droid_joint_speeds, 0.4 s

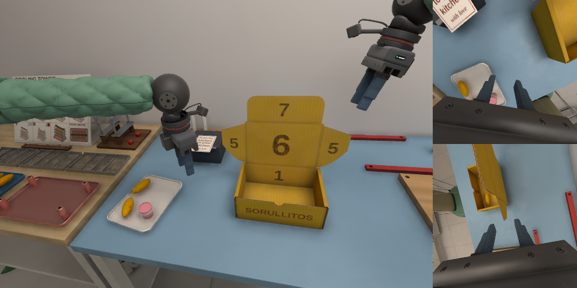R joints 98 47 -94 82 114 -89 -58, 877 -297 1071, -15 30 -94, 99 7 -13, 40. L joints 88 41 -93 109 86 -85 27, 734 117 927, 0 0 -100, -65 -76 0, 41. Torso joints 647. Camera 304 -144 1310, 78 30 -55, 30 -95 -9

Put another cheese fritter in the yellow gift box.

[0.00, 0.00, 0.00, -0.01, 0.00, -0.01, 0.00, 0.63, -0.03, 0.46, -0.02, 0.07, -0.04, 0.04, 0.46, 0.63, -0.005]
